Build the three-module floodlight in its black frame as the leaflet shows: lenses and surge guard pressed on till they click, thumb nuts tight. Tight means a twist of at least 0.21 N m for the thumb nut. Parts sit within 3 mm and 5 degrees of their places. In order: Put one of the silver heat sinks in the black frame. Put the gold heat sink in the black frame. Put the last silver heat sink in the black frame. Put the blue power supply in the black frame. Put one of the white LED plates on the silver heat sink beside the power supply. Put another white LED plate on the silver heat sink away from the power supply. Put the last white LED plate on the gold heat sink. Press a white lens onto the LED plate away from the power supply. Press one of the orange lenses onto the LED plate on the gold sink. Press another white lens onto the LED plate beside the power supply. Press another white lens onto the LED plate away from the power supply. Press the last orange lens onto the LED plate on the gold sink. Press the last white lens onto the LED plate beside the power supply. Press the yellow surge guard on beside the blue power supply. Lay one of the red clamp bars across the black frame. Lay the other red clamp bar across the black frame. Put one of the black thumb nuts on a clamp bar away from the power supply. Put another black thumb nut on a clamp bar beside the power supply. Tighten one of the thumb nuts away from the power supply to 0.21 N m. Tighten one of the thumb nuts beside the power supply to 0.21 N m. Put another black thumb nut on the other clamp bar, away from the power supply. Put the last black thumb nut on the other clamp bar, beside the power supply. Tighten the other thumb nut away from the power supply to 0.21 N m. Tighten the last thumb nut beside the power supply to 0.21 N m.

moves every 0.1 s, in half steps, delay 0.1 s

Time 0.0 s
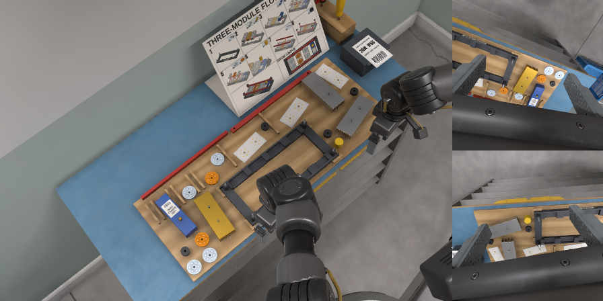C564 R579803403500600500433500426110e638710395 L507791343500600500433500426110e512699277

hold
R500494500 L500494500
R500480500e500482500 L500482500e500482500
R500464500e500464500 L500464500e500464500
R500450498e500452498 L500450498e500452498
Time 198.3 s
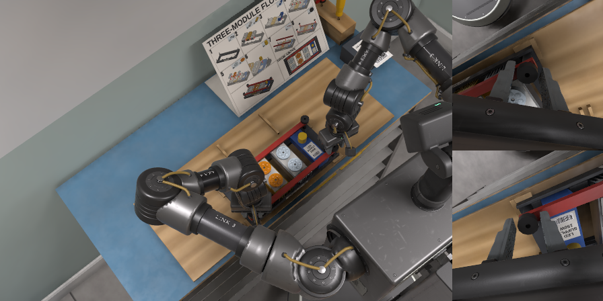C564 R554856421500600500412500453035e582748459 L489856370500600501400500504035e440758349

R502500500500546500500 L500500500500546500500
R502500500500592500500e500504500 L500500500500590500500
R502500500500614500500 L500500500500614500500
R502500500500618500500 L500500500498618500500e500498502
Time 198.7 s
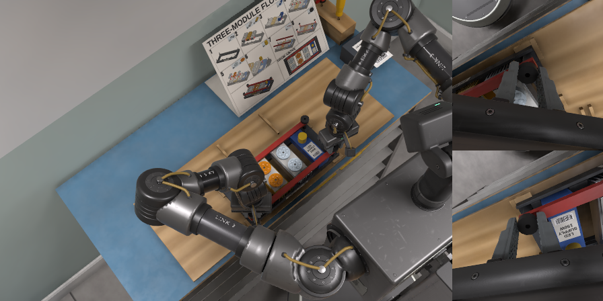C564 R554856421500600500407500463027e582748460 L489856370500600501401500515026e440759349

R502500502500618500500 L500500500498618500500
R502500502500620500500 L502500500500618500500
R504500502500620500500e507508505 L502500500500618500500
R504500500500618500500 L502500500500618500500
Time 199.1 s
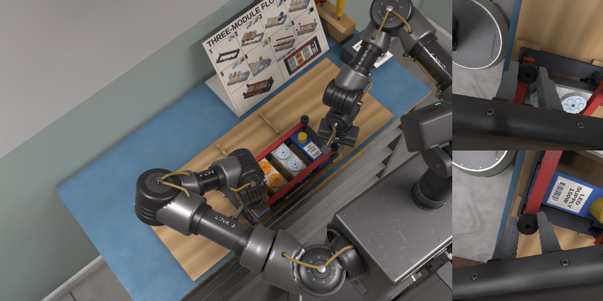C564 R553856421500600500410500543027e582750460 L489856370500600500444500583026e440759349

R504500500500618500500 L502500500500618500500e498500498
R504500500500620500500 L502500500500618500500
R504500500500620500500e504508504 L502500500500618500500
R506500499500618500500 L502500498500616500500
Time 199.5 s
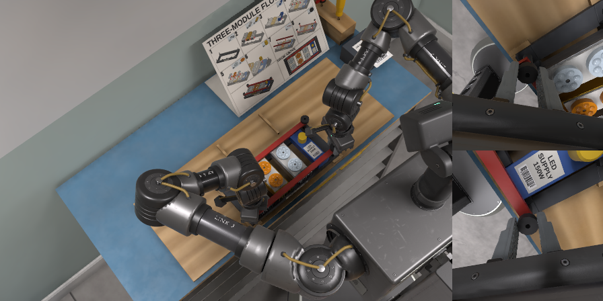C564 R553856421500600500471500596027e583752461 L489856370500600500523500597026e440760349

R506500497500618500500 L502500498500618500500e500502500
R506500497500616500500 L502500498500618500500
R506500497500616500500e502506504 L502500498500618500500e500500500
R506500497498618500500 L500500498500616500500
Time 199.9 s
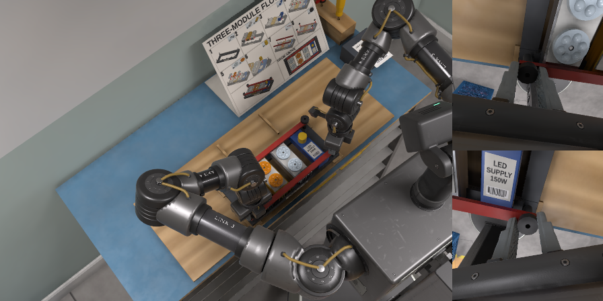C564 R553856422499600500550500586027e584754462 L489856370500600500587500550026e440760349

R506500495498620500500 L500500498500618500500
R504500496498618498500e502508502 L500500498500616500500e500500500
R504500496498618498500 L500500498500618500500
R504500496498618500500 L500500498500618500500
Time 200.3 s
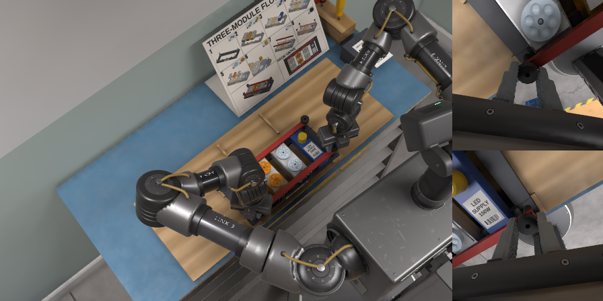C564 R554856422499600501595501531027e585755463 L489856370500600500598500480026e440761349

R504500496498618500500 L500500498500618500500
R502500496498618500500e502506502 L500500498500618500500e502502500
R502500496498618500500 L500500498500616500500
R502500496500620500500 L500500500500618500500
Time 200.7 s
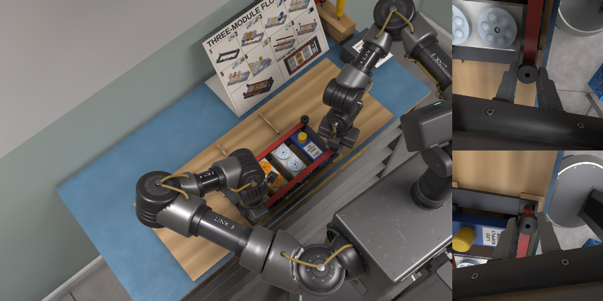C564 R554857422500600501582501443027e586757463 L490856370500600500543500410026e439762348

R502500496500618500500 L500500500500618500500
R502500496500616500500e502508502 L500500500500616500500e500500502
R500500498498618500500 L500500500500618500500
R500500498500612500500 L500500500500610500500
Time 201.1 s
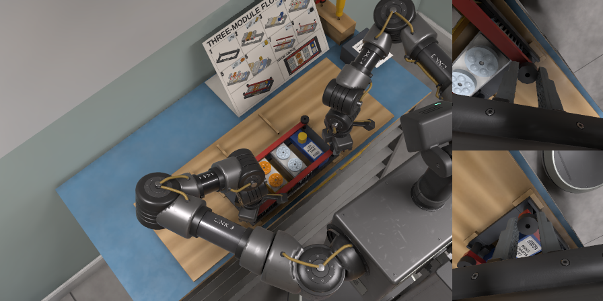C564 R554857421500600501514501401027e586759464 L490856370500600500463500407026e439762348

R500500498500572500500 L500500500500572500500
hold
hold
hold
